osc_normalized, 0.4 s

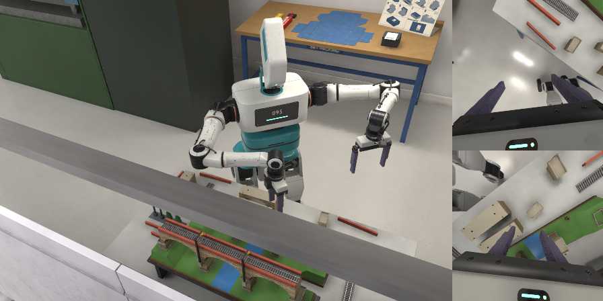R 452 -107 149, 1 0 -100, 99 12 1, 68. L 420 320 221, 0 0 -100, 0 -100 0, 128. Base. Camera 1553 -479 1444, -75 12 -64, 23 97 -8

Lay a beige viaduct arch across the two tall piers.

[-0.532, -0.086, -0.066, -0.006, 0.001, -0.710, -0.05, 0.000, 0.000, 0.000, 0.000, 0.000, 0.000, -1.00, 0.000, 0.000, 0.000]
